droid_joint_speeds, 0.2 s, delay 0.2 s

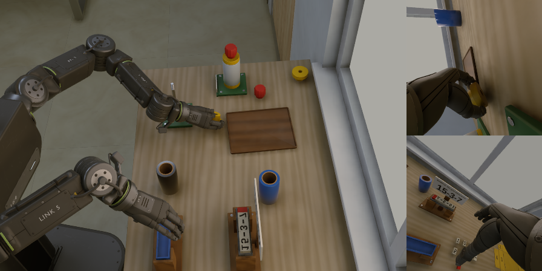R joints 137 32 -117 96 97 -68 61, 557 -114 305, 0 0 -100, 100 0 0, 81, tips 13 -10 103, 18 89 104, 3 90 105, -11 90 102, -24 88 86. L joints 42 71 -57 113 14 -63 19, 544 414 29, 28 70 -66, -93 37 0, 51, tips 12 -11 104, 20 -77 107, 5 -73 105, -9 -36 47, -18 -35 43. Torso joints 621. Base. Camera 827 -567 1239, -19 59 -78, 97 22 -7

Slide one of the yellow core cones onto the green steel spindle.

[0.00, 0.00, 0.00, 0.00, 0.00, 0.00, 0.00, 0.00, 0.000, 0.000, 0.000, 0.000, 0.000, 0.000, 0.000, 0.000, 0.000, 0.000, 0.000, 0.000, 0.000, 0.000, 0.000, 0.18, 0.09, 0.18, -0.11, 0.84, 0.09, -0.16, 0.20, 0.005, 0.018, 0.000, 0.000, -0.011, -0.004, 0.000, 0.000, 0.000, 0.000, 0.001, 0.021, 0.000, 0.001, 0.011, 0.000, 0.000, 0.000, 0.00]
